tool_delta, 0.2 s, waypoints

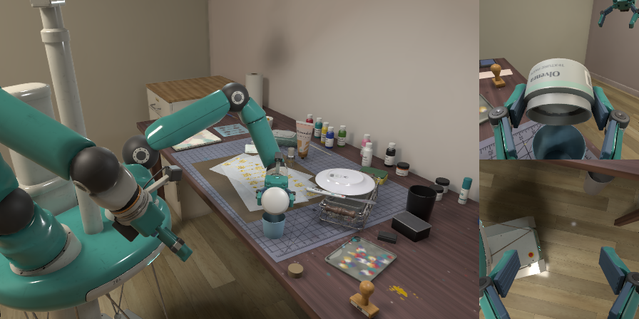R -137 450 606, 38 86 35, 68 0 -73, 95. L 96 542 920, -11 -7 -99, -99 -1 11, 74. Camera 1443, 0 41 91, 100 1 0

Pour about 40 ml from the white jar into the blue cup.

R500500501500500499500 L500494500501501488490
